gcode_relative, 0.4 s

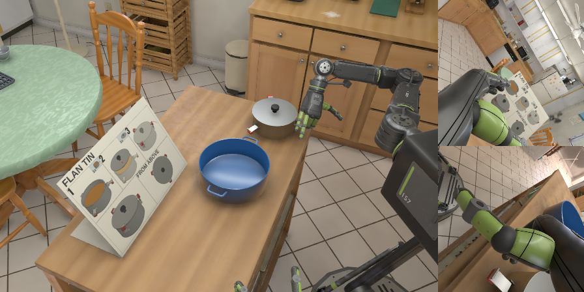R 138 -525 72, 14 -13 -98, 46 89 -6, 0, tips 115 41 51, 21 47 121, 5 48 120, -17 145 98, -39 123 85. L 594 116 312, -3 -100 9, -100 4 6, 96, tips 15 12 123, 21 -106 124, 4 -106 125, -13 -107 122, -28 -104 102. Base. Camera 799 441 1031, -22 -69 -69, -95 30 0

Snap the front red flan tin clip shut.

T1 G91 G1 X-4.1 Y-7.4 Z-49.5 A0.0 B0.0 C0.0 S0.5
